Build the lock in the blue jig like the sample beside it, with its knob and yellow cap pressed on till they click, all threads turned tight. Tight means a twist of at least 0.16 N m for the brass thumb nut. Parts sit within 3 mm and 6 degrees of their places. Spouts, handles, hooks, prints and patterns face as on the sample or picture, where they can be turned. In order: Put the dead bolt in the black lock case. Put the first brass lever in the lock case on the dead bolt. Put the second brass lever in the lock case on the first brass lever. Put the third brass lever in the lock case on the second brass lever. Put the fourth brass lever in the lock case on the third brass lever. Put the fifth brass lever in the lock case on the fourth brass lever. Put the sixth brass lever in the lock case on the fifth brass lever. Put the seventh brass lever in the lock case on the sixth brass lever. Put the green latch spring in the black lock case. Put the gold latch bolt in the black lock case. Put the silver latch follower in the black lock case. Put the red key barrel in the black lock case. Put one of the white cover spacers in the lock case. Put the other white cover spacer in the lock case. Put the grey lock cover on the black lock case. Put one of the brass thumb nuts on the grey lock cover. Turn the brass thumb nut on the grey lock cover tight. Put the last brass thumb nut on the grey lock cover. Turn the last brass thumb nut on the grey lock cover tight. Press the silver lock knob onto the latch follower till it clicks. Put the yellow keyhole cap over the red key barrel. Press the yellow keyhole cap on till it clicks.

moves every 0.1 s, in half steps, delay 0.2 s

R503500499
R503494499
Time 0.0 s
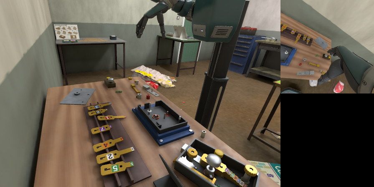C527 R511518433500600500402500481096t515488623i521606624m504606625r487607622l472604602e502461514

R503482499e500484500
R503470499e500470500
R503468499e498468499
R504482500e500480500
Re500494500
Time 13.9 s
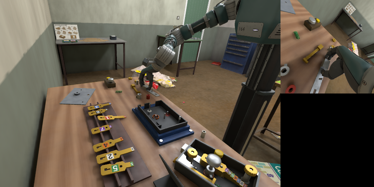C527 R508586443499600500440500580045t515517624i523577625m506577625r490540566l479539560e552527500

Rt500504500i500495500m500495500
Rt500504500i500495500m500495500
Ri500495500m500495500
Rt500499500i500499500m499500500
Rt500507499i500497499m500498499r500500499l500500499
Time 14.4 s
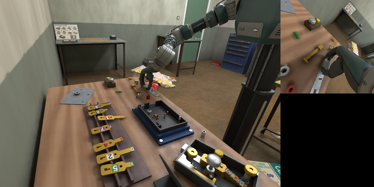C527 R508586443499600500440500580033t515522624i524571626m506571625r490540566l479539560e552527500

Rt501516496i499493498m500494498r500500497l500500497
Rt502522494i499490497m500491496l501500497
Rm499491497r500500497
Rt502520495i499489498m499489497r500500497l501501497
Rr500500497
Rm500490497r500500497
Rt502521494i499489497r500500497l500500498
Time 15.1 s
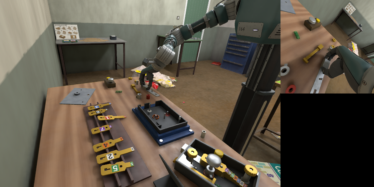C527 R508586443499600500440500580030t515524624i524569625m506569625r490540563l479540556e552527500

hold
R503488499r500501497l500500498
R503468497
R504454484500502500500
R505452464500504500500r499501499l500501499
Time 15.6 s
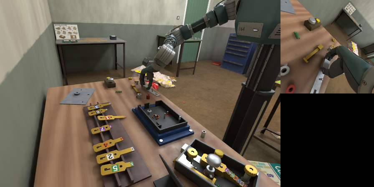C527 R508586443499600500440500580030t515524624i524568625m506569625r491540559l479540553e552527500

R507456436500506500500
R510458412500508500500e476484418
R513464394501510498500r500501499l500501499e468464400
R512470385500510500500e468450389
R513478383500510500500e479452383
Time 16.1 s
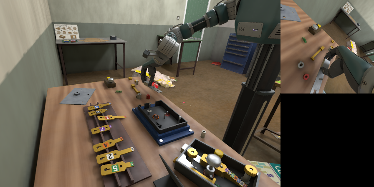C527 R510574429499600499443500582030t515524624i524568625m506569625r490542557l478541552e549524490

R514484381498510499500e491452379
R515492384499510497500e503452375
R514494392500510500500e516464380
R511502410500508500500e527484397
R510514435e529500423
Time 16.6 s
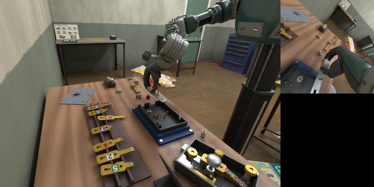C527 R512570400500600500451500587030t515524624i524568625m506569625r490542556l478542551e544513461

R505522464e522506453
R503522486499500502500
R503514499
hold
hold
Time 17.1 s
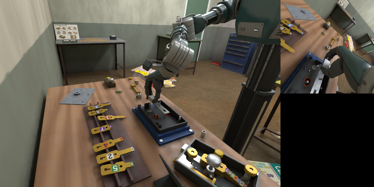C527 R514574388500600500454500589030t515524624i524568625m506569625r490542556l478542551e550511443

hold
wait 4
R501498503
hold
R501498503
hold
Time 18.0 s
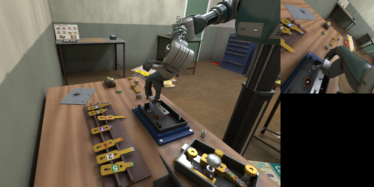C527 R514575388499600500454500589030t515524624i524568625m506569625r490542556l478542551e550512444

hold
R504500501500502500500
R505502504
R504504506500502500500
R504508506
R503510503
R504510501
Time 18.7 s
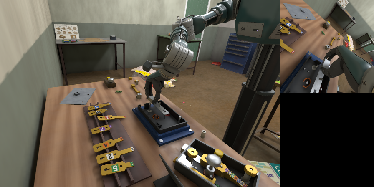C527 R514575389500600500455500589030t515524624i524568625m506569625r490542556l478542551e550512444

hold
hold
hold
hold
Rt503521494r500501500
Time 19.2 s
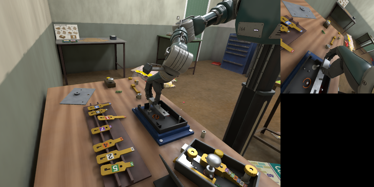C527 R514577389500600500455500589030t515524624i524568625m506569625r490542556l478542551e550514444

hold
hold
R502506501
R502514501
R502520501
R502518501
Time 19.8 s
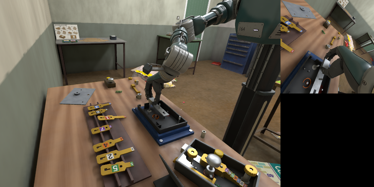C527 R514578389500600500455500589030t516524624i524568625m506568625r490543556l478542551e550514444

R502514501
R502508501
hold
hold
hold
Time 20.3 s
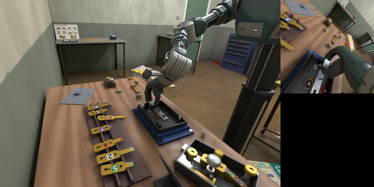C527 R514582389500600500455500589030t516524624i524568625m506568625r490543556l478542551e552516443

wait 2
Rt501511498i499495499m500495499
Rt500499500i500499500m500499500
Ri500501500m500501500
Rt500499500i500502500m500502500
Rt500499500i500503500m500503500
R502500501t500498500i500503500m500503500
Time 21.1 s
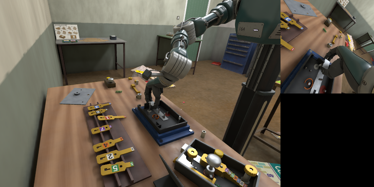C527 R514582389500600500455500589033t516521624i524569626m506569625r490543556l478542551e552516443

Rt500496500i500504500m500504500
Rt500497500
Rt500499500r500499502l500499501
Rr500500504l501498505
Rr500499504l500498504
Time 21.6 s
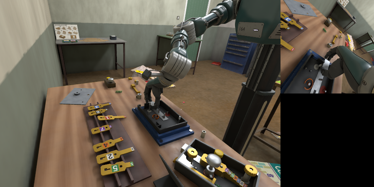C527 R514582389500600500455500589041t515518624i524574626m507574626r490543556l478542551e552516443

Rr500498506l501498504
Rr500498505l500499504
Rr500500503l501499504
Rr500500502l500500503
R504496501r500500502
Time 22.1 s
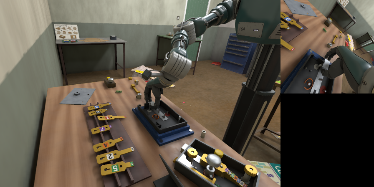C527 R514582389500600500455500589041t516518624i524575626m507575626r490540564l479539557e552516443

R504480501
R502462501
R502444501
R502440501e484468509
R502452501
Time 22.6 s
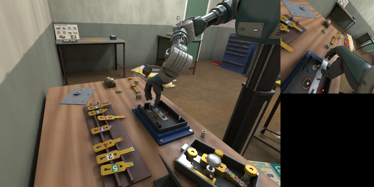C527 R514578389499600500455500589041t516518624i524575626m507575626r490541566l478539559e551514444

R501472503
R502488501
hold
hold
hold
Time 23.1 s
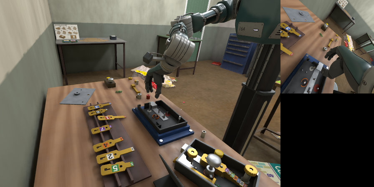C527 R514569389500600500455500589041t516518624i524575626m507575626r490541566l478539559e548510446

B502501500
B508505500
B518510500
B528516500
B537521500
R500502496 B544526501
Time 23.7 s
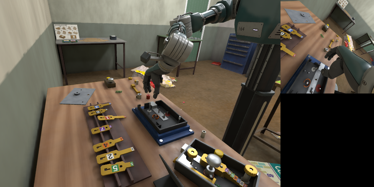C527 R511569387499600499455500589041t516518624i524575626m507575626r490541566l478539559e546510443

B548528501
B550530500
B551530500
B550529500
B547527501
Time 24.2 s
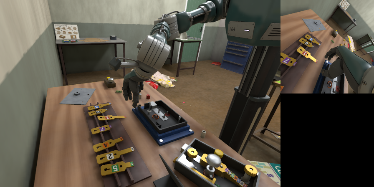C527 R490569369500600500455500589041t516518624i524575626m507575626r490541566l478539559e527510427

B541524500
B534520500
B526515500
B517509500
hold
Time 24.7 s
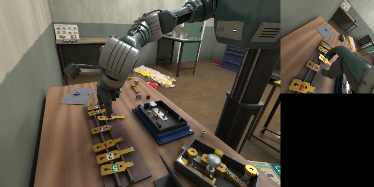C527 R472569352500600500455500589041t516518624i524575626m507575626r490541566l478539559e507510410

hold
hold
hold
hold
hold
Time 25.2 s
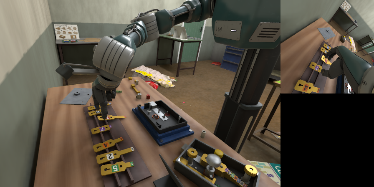C527 R470569351499600500455500589041t516518624i524575626m507575626r490541566l478539559e503510407

hold
hold
hold
Rt499499500i499502500
Rt499493501i498510501m499490495
Rt499482501i495520501m498478480
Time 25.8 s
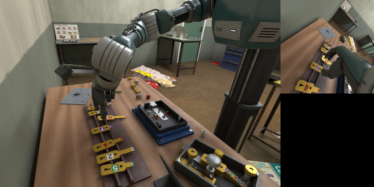C527 R469569350500600500455500589041t516518624i524575626m507575626r490541566l478539559e503510407

Rt500474500i493526499m499471461
Rt501476498i494521497m501479456
Ri496512497m501491470
Rt500494498
Rm500500496
